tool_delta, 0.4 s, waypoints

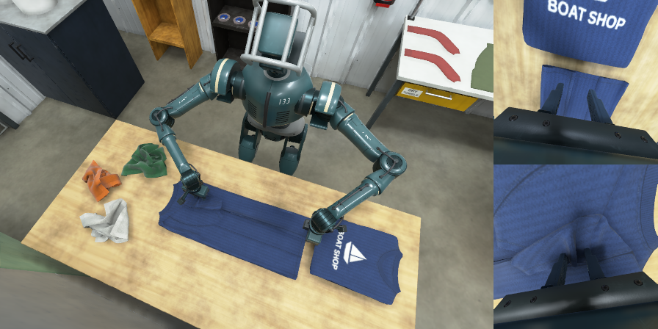R -257 1108 413, 0 100 -1, -94 0 35, 33. L 230 1004 213, 0 100 0, -36 0 -93, 45. Base. Camera 1936, -2 88 47, 100 3 0

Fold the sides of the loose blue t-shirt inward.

R500500500500500499480 L500500500 B500500500
